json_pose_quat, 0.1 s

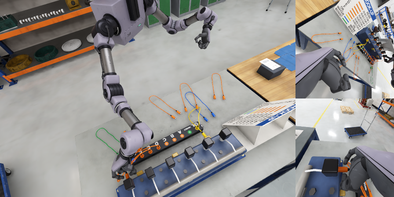R 481 -729 179, 40 -19 -90, -80 -55 -24, 14, tips 13 26 108, 23 66 109, 5 44 68, -12 41 61, -27 39 54. L 454 201 273, -48 -86 -18, -68 23 70, 12, tips 15 -27 108, 23 -66 109, 5 -43 74, -11 -40 66, -27 -37 59. Base. Camera 699 -724 893, -41 46 -79, 85 52 -13
{"right": {"position": [0.481, -0.729, 0.179], "rotation": [0.016, -0.851, 0.474, -0.227], "gripper": 0.014, "thumb": [0.013, 0.026, 0.108], "index": [0.023, 0.066, 0.109], "middle": [0.005, 0.044, 0.068], "ring": [-0.012, 0.041, 0.061], "little": [-0.027, 0.039, 0.054]}, "left": {"position": [0.454, 0.201, 0.273], "rotation": [0.633, 0.615, -0.463, 0.084], "gripper": 0.012, "thumb": [0.015, -0.027, 0.108], "index": [0.023, -0.066, 0.109], "middle": [0.005, -0.043, 0.074], "ring": [-0.011, -0.040, 0.066], "little": [-0.027, -0.037, 0.059]}, "base": [0.000, 0.000, 0.000]}

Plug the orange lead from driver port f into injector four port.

{"right": {"position": [0.478, -0.729, 0.193], "gripper": 0.013, "thumb": [0.016, 0.026, 0.108], "index": [0.023, 0.066, 0.110], "middle": [0.005, 0.044, 0.074], "ring": [-0.012, 0.040, 0.066], "little": [-0.028, 0.038, 0.058]}, "left": {"thumb": [0.016, -0.028, 0.108], "index": [0.022, -0.066, 0.109], "middle": [0.005, -0.043, 0.073], "ring": [-0.011, -0.040, 0.065], "little": [-0.027, -0.037, 0.060]}, "base": [0.000, 0.000, 0.001]}
